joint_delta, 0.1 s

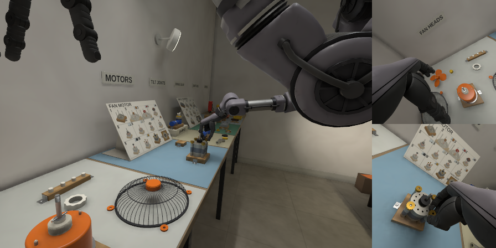R joints -11 43 93 24 -48 32, 434 -551 112, 0 0 -100, 93 -37 0, 11, tips 15 34 124, 22 60 125, 5 61 125, -12 43 56, -28 40 51. L joints 40 -20 98 -20 -101 -3, 602 157 394, 0 0 -100, -100 0 0, 96, tips 15 12 123, 26 -105 124, 5 -106 125, -16 -106 122, -40 -102 103. Torso joints 605. Base. Camera 406 342 360, 15 -97 -20, -99 -16 5

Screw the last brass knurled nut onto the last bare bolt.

R503494493497503495489t501513496i499493498m500493497r500499500l500499501 B500500500
